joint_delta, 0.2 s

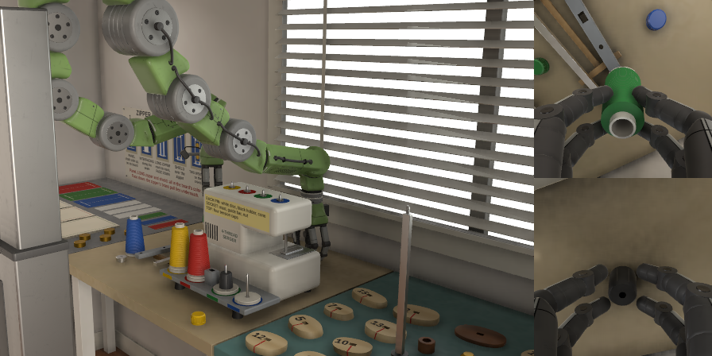R joints -1 32 10 37 152 94 79, 602 -184 31, 0 0 -100, 27 96 0, 27, tips 19 -21 146, 18 21 146, -18 21 146, -18 -21 146. L joints -7 -2 48 58 132 131 15, 523 143 151, 0 0 -100, 57 82 0, 17, tips 19 16 146, 18 -17 146, -18 -18 146, -18 18 146. Torso joints 839. Base. Camera -597 -1277 606, 67 71 -22, 73 -69 1

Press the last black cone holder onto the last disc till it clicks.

R500506493494504491504492t500505500i500496500m500495500r500505500 L500500500500500500500485t500485494i501521491m501523491r501478491 B500500500
